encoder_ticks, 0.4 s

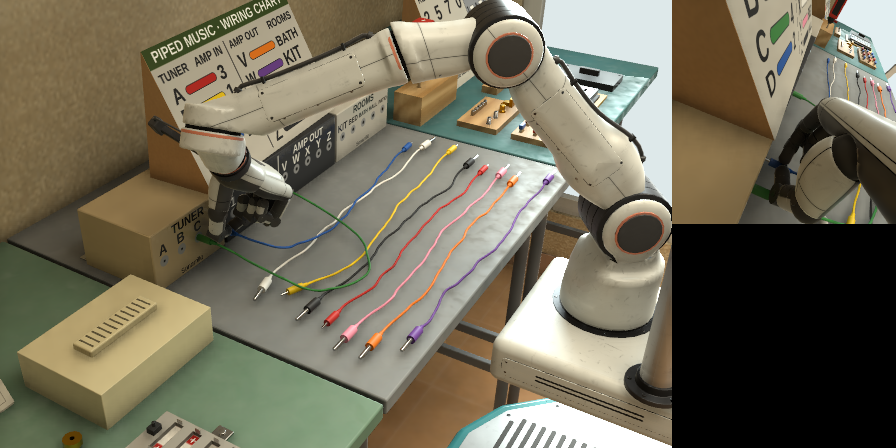R joints -36 33 79 -62 98 111, 637 254 45, 22 8 -97, -2 -100 -9, 0, tips 24 50 155, 27 74 157, 9 63 90, -14 61 80, -31 59 73. Torso joints 317. Base. Camera -146 1181 800, 45 -73 -52, -85 -53 0
1638,2420,2948,1341,3166,3309,0,24,50,155,27,74,157,9,63,90,-14,61,80,-31,59,73,317,0,0,2048

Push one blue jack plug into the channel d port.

1644,2433,2928,1339,3169,3299,0,27,72,143,31,52,142,9,64,89,-15,62,78,-31,59,72,317,0,0,2048
